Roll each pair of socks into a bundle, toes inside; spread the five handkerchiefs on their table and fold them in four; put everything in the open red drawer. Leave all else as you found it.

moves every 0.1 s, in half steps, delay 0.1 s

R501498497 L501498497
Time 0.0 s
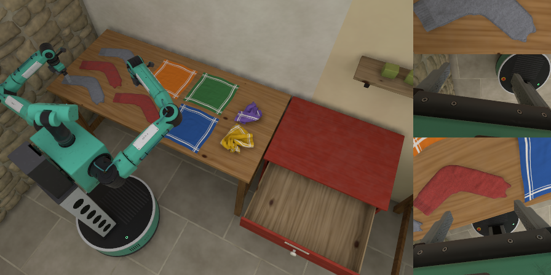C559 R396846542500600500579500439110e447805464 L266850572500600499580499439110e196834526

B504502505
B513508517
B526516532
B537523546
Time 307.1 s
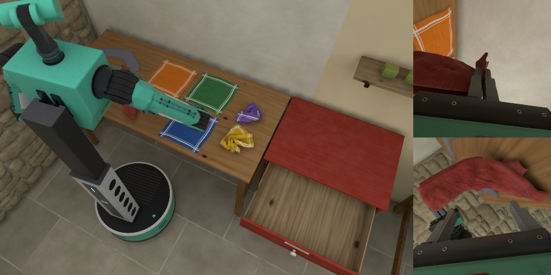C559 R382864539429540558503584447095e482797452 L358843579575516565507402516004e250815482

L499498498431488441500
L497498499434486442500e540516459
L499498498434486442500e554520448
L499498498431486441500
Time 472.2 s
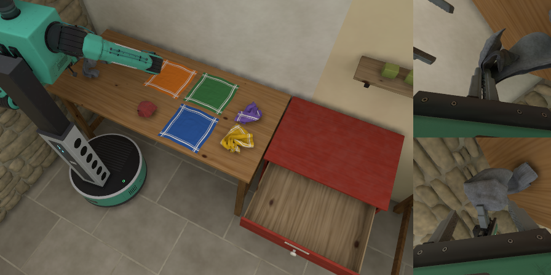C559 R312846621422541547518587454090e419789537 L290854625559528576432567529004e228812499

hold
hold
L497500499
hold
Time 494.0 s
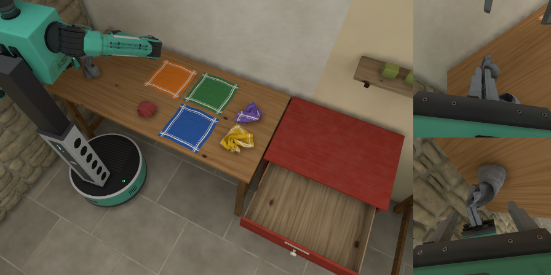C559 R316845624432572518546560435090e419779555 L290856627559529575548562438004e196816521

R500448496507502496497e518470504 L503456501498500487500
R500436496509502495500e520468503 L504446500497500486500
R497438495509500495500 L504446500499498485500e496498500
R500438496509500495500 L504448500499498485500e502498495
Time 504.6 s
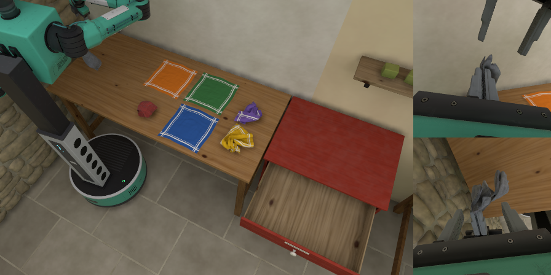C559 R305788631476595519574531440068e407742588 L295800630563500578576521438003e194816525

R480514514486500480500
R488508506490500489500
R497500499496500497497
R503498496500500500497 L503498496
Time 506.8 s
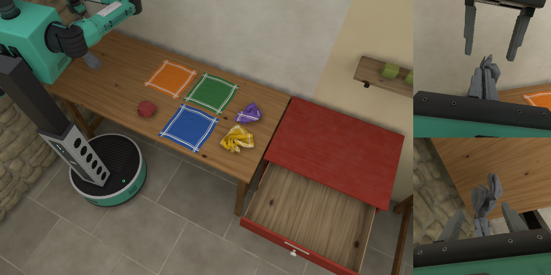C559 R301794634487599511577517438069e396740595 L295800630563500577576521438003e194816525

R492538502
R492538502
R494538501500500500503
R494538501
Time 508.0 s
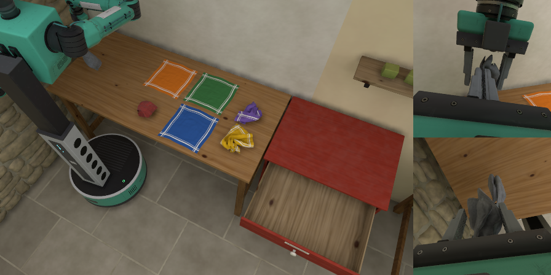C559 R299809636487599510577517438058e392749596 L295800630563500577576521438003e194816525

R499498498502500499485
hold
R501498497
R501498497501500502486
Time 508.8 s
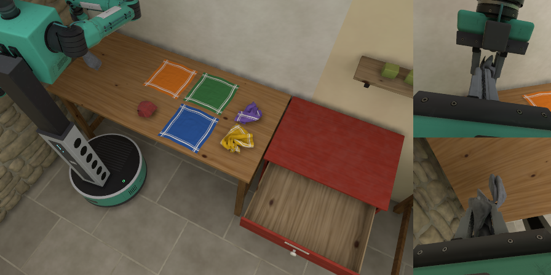C559 R299809636486598511577518438019e392749595 L295800630563500577576521438004e194816525

R501500497500500500485 L499498498
hold
hold
hold
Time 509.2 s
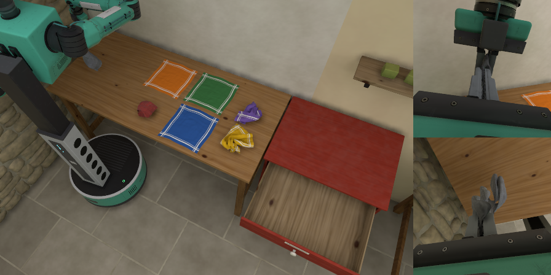C559 R298808637486598511576518438005e392749596 L296800630564500577575520437004e194816525

hold
hold
hold
L497496499502498499513
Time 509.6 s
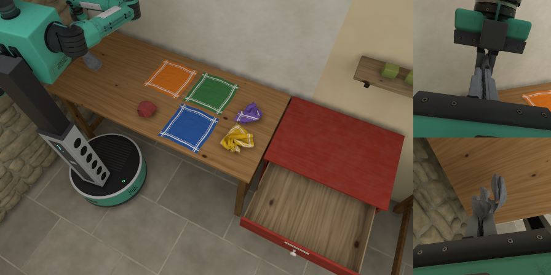C559 R298808636486598511576518438005e392749596 L296800630564500577575520437004e194816525

hold
L497498499
hold
L501498497500498500513
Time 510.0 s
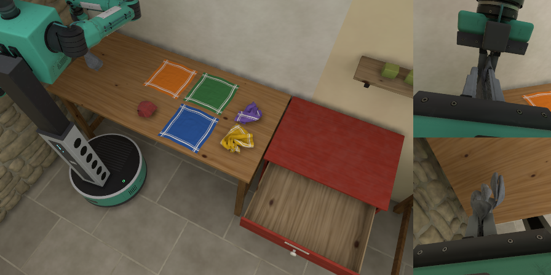C559 R299809636486598511577518438005e392749595 L295800630563500577576520438017e194816525

hold
L501498497500500500505
L496500493
L490500485500500500505
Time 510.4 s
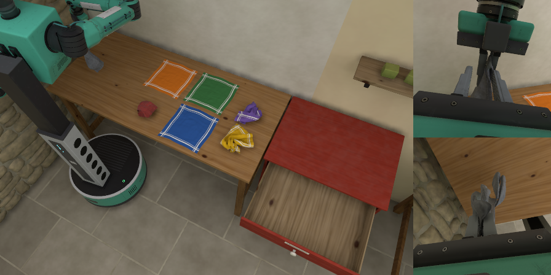C559 R299809636486598511577518438005e392749595 L295800630563500578576520438035e195816524

L482502473
L475504464500500500504
L471504461
L472504463
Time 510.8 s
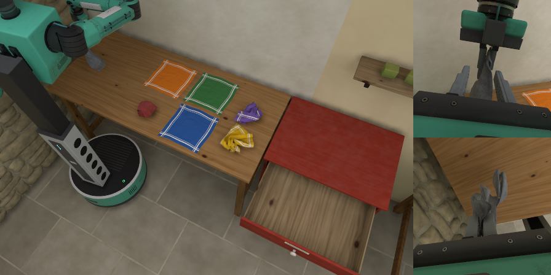C559 R299809636486598511577518438005e392749595 L291801625563500578576520438044e192813517

L474510466
L476514472501500502500
L479522472
L481530472
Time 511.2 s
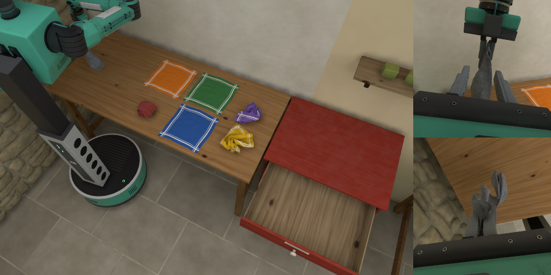C559 R299809636486598511577518438005e392749595 L285804618563500577576521438044e188807507

L481540472
L480546474
L480552474
L481558476
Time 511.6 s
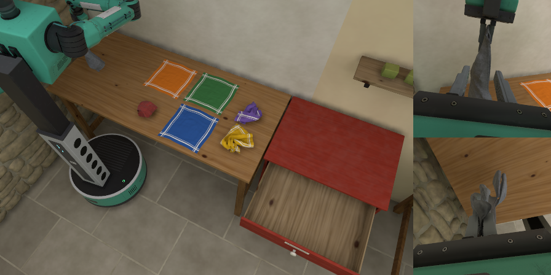C559 R299809636486598511577518438005e392749595 L281812613563500577576521438044e190802497

L483564475
L484566477
L489544483
L495516494
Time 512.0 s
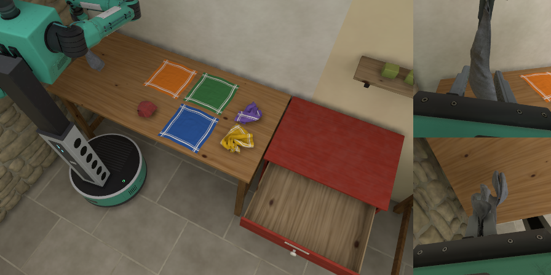C559 R299809636486598511577518438005e392749595 L277827607563500577576520438044e195799490

hold
hold
L501498497
hold
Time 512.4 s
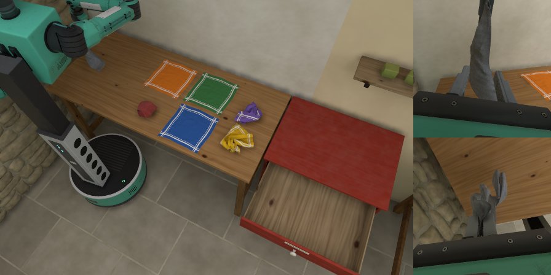C559 R299809636486598511577518438005e392749595 L276828607563500577576520438044e195798489

L503498496
L503498496
L503498496
hold
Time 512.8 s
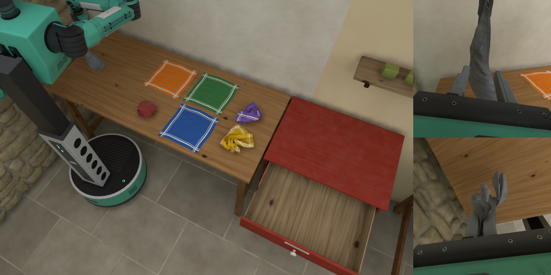C559 R299809636486598511577518438005e392749595 L277828607563500577576520438044e195798489

hold
hold
hold
hold
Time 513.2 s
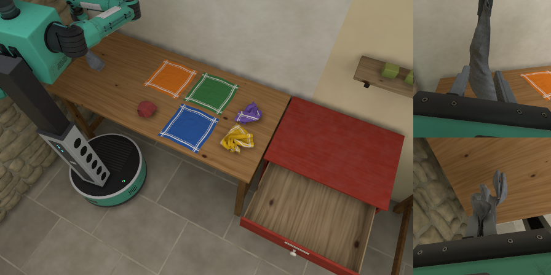C559 R299809636486598511577518438005e392749595 L277828607563500577576520438044e196798489

hold
hold
hold
hold
hold
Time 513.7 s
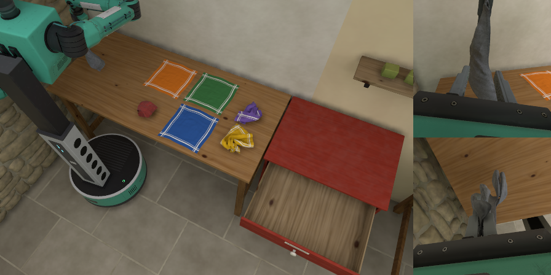C559 R299809636486598511577518438005e392749595 L277828607563500577576520438044e196798489

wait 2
L499498498499500498500
L498498501496498493500
L496500502492498488500
L495500503486496482500
L493500504481494476500
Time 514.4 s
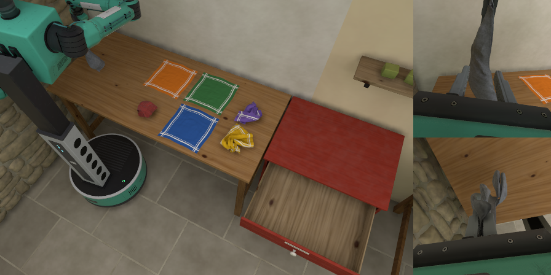C559 R299809636486598511577518438005e392749595 L276828608562500578578512438044e196799489

L492500506476494470500
L490502507473494464500
L487504509469492457500
L485506510465490453500
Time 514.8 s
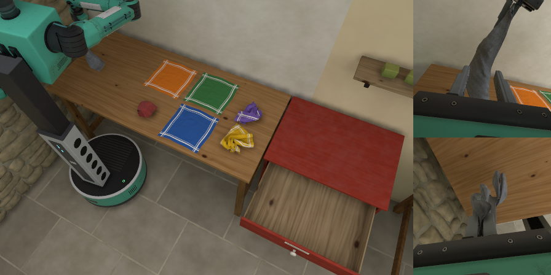C559 R299809636486598511577518438005e392749595 L274828609559500581580486442044e196799489

L488506511462490448500
L488508511458490440500
L485512510456488435500
L485514510451488431500
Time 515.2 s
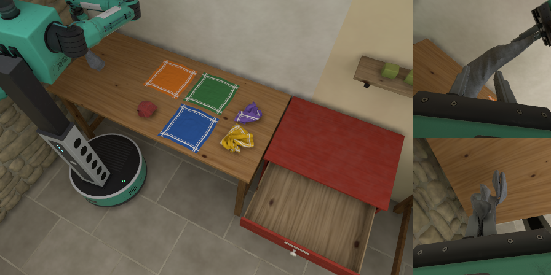C559 R299809636486598511577518438005e392749595 L271830613552503586566434463044e197799490

L487516509449488427500
L488520506449486423500e496504509
L489522505447484419500
R501498497 L491524505446484416500
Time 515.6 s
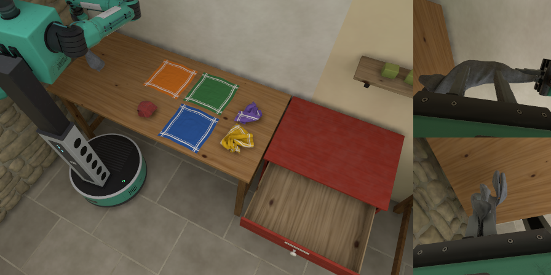C559 R299809636486598511577518438005e392749595 L268835615546509589519402501044e196800491

L493524504445484414500
L496524500444484412500
L501522497444482407500
L504522498443482406500
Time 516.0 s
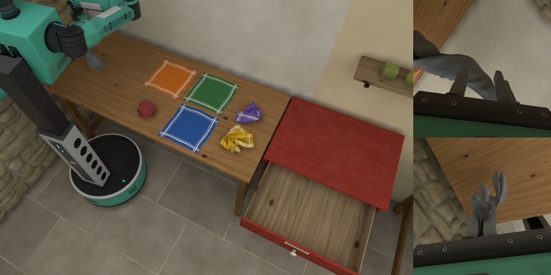C559 R299809636486598511577518438005e392749595 L266840616543518588453421539044e197801492

L507520496443482406500
L509518495443480406500e499506507
L510516493444480407500e499506507
L512512492444480407500e503506505
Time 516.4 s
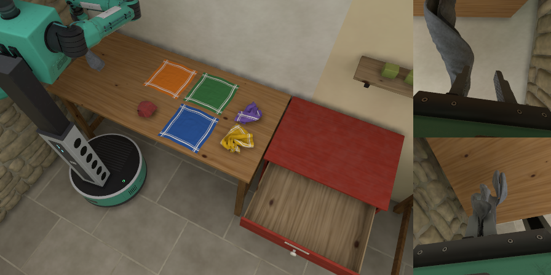C559 R299809636486598511577518438005e392749595 L268845616545525586412493548044e196802494

L512510494446480408500e506504504
L512506494447480410500e505504504
L512506494444480407500e498506505
L511502495448480412500e502504508
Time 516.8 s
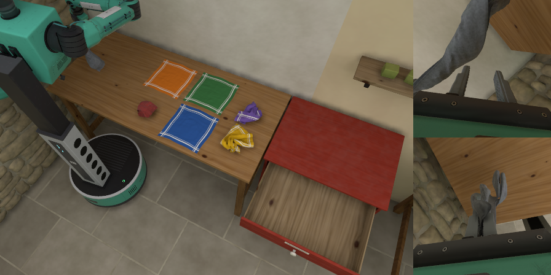C559 R299809636486598511577518438005e392749595 L271847615550527583429567521044e197803494

L512498496451482417500e496504509
L512494496454484423500
L510494497455484426500
L508494498458484432500
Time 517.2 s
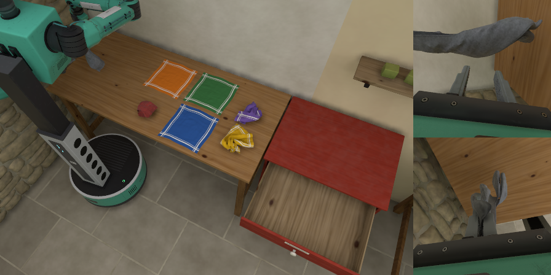C559 R299809636486598511577518438005e392749595 L273847614554525580481597483044e197803495

L505492502463486436500
L504490500465488441500
L503492501468488447500
L501492502474490453500
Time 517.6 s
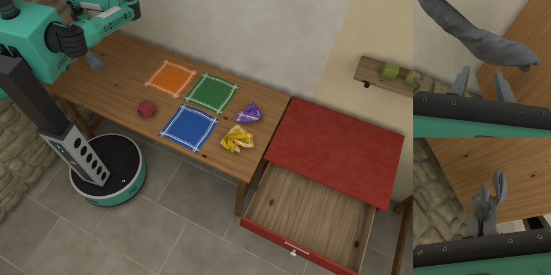C559 R299809636486598511577518438005e392749595 L274845615556522580529585457044e196804496

L501492502476490458500
L500494500480492465500
L500494500483494471500
L500496500488496477500
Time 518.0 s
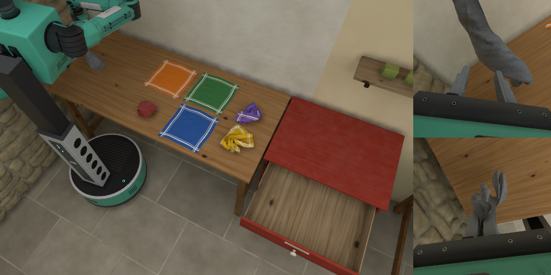C559 R299809636486598511577518438005e392749595 L274844616556519581556564447044e197804496

L502496499492496484500
L502498499495498491500
hold
L499498498
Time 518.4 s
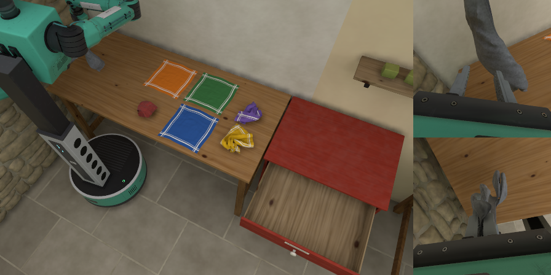C559 R299809636486598511577518438005e392749595 L274844616556517581563554445044e197804497

hold
hold
R514496484496512497500
R527494470493522495500 L501498497
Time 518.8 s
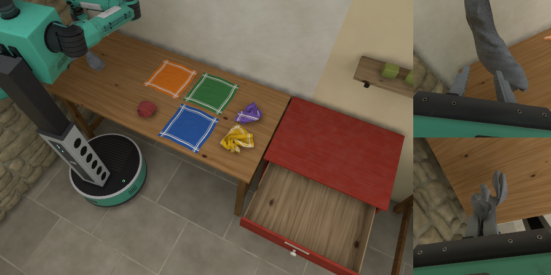C559 R299809636487599511576517437005e392749595 L274844616556517581563554445044e197804497

R532492466493526495500
R531494464493526495500
R530494467492526493500
R530494467492526493500
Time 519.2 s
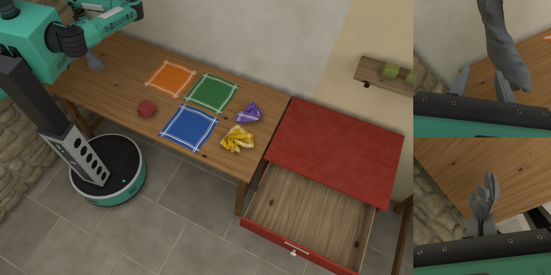C559 R306808629492599507563511423005e397748593 L274844616556517581563554445044e197804497

R529494465492526493500
R532494466493526495500
R532492466493524495500
R528494468493524495500
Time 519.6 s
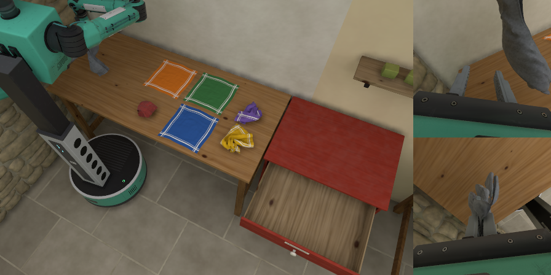C559 R313807622498600503547504412005e401748591 L274844616556517581563554445044e197804497

R516496478494516496500
hold
hold
hold
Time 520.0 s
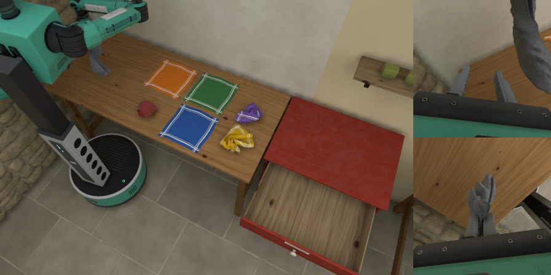C559 R316806619500600500539500408005e403748589 L274844616556517581563554445044e197804497

hold
hold
R501498497500542500500
R501498497500584500500
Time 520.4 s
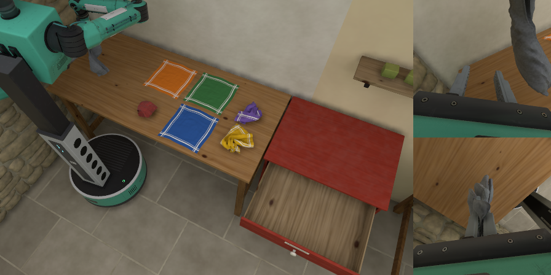C559 R315806619500600500535500406005e403748589 L274844616556517581563554445044e197805497

R499498498500598500500
R499498498499600498500
R501500497499600498500
R499500498502600499500
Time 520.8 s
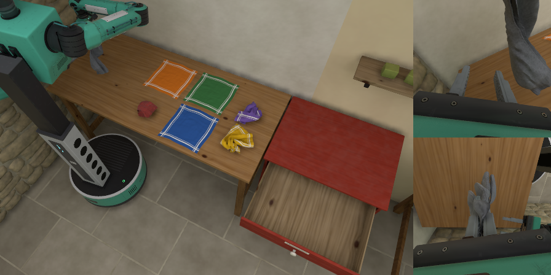C559 R316806619500600499463499407005e403752588 L274844616556517581563554445044e197804497

R499498498502600499500e498516496
R500498496500600500500
R501498497500600500500
R501498497499600498500
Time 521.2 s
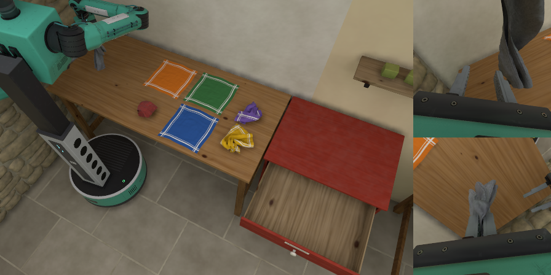C559 R316806619499600500409499458005e403756587 L274844616556517581563554445044e197805497

R499498498499600498500
R499500498499594498500
R499498498502560499500
hold
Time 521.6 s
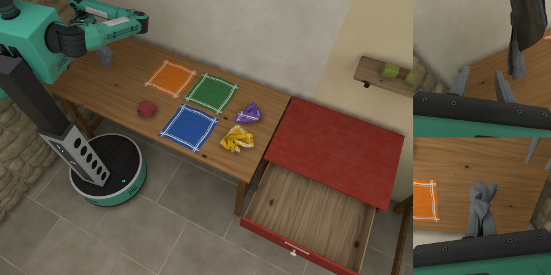C559 R316806619500600500403500526005e401762585 L274844616556517581563554445044e197805497

hold
hold
hold
hold
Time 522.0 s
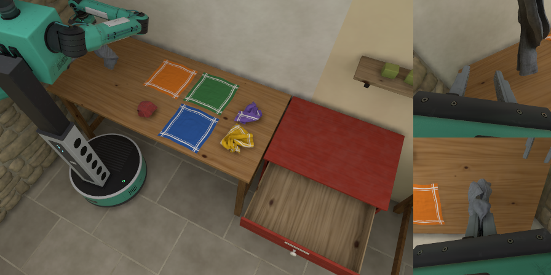C559 R316806619500600501404500529005e401763585 L274844616556517581563554445044e197805497

hold
R499498498500502500500
hold
hold
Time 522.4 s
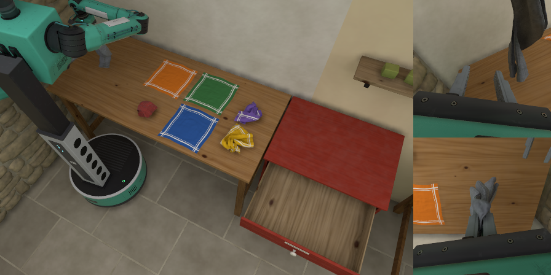C559 R316806619500600500404500530005e401763585 L274844616556517581563554445044e197805497

R500500496
hold
hold
hold
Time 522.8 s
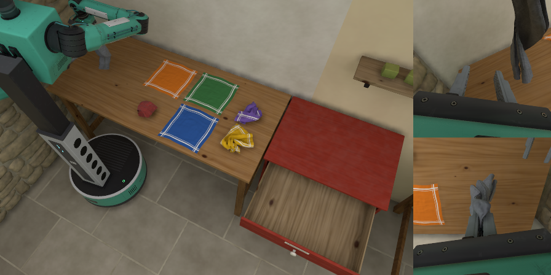C559 R315806619500600500404500530005e401763585 L274844616556517581563554445044e197805497

hold
R498516501500498500500
R496532505500496500500
R496538506500494500500
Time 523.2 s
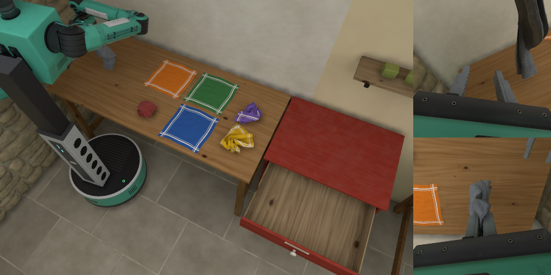C559 R315809619500600500404500528005e401763585 L274844616556517581563554445044e197805497

R496538506500494500500
R495536507501494502500
R495534507
R494532505500496500500
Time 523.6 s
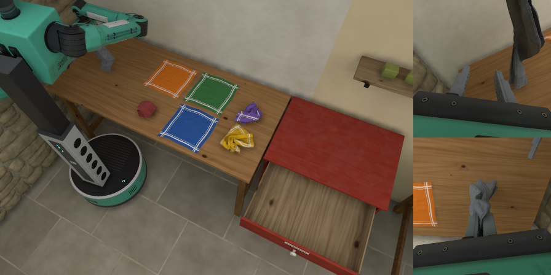C559 R314817621500600500403500524005e400767584 L274844616556517581563554445044e197805497

R495530507502492499500
R493528508502482499500
R493526508500472500500
R492524511500466500500
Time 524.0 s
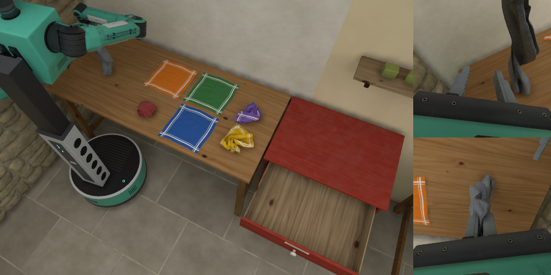C559 R313824623500600500401500513005e397769584 L274844616556517581563554445044e197805497

R490524512501466502500
R490524512501466502500
R490524512500466500500
R490522512500466500500
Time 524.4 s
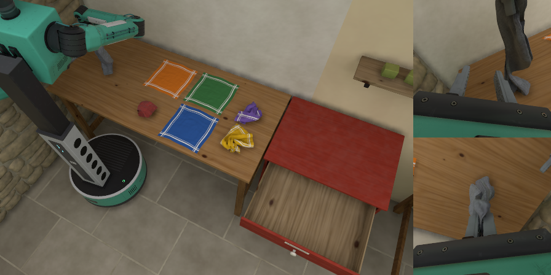C559 R311830626500600500401500488005e395769586 L274844616556517581563554445044e197805497

R488522513501464502500
R490520512503464501500
R490518512502466499500
R490518512500466500500
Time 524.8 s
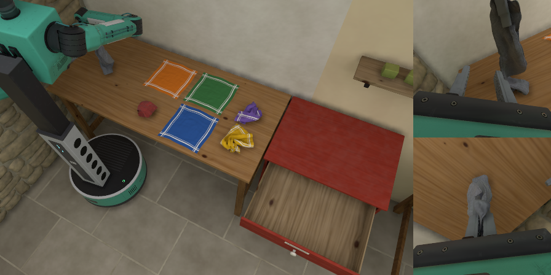C559 R309835630500600500408500462005e392769588 L274844616556517581563554445044e197805497

R489518510500466500500
R491514509500466500500
R491512509501464502500
R492514506501462502500
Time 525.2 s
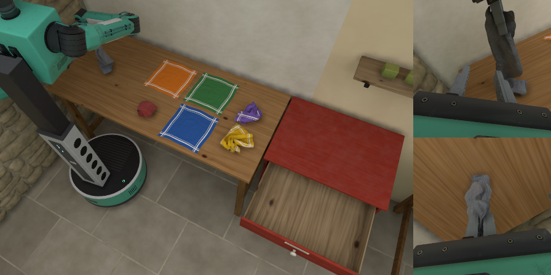C559 R306839633500600500421500439005e388768590 L274844616556517581563554445044e197805497

R492512506500462500500
R492510506500462500500
R493510508503462501500
R495512507503462501500
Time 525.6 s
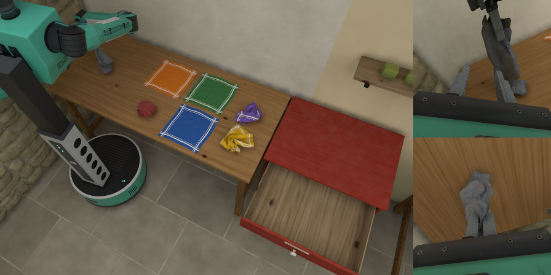C559 R305842634500600499438500421005e385767592 L274844616556517581563554445044e197805497

R494510505500462500500
R494510505500462500500
R492510506500462500500
R492510506500462500500
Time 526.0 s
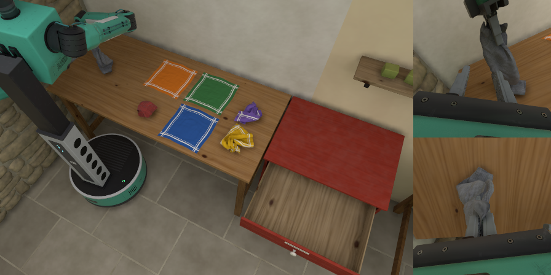C559 R303845636500600500467500406005e383766594 L274844616556517581563554445044e197805497

R494510505500462500500
R494510505501462502500
R494508505501462502500
R496508505500462500500
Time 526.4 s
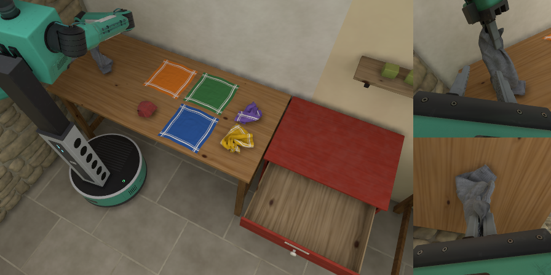C559 R302847638500600500492500400005e380766595 L274844616556517581563554445044e197805497

R496508505500462500500
R493506504500462500500
R494506505503462501500
R496506505503462501500
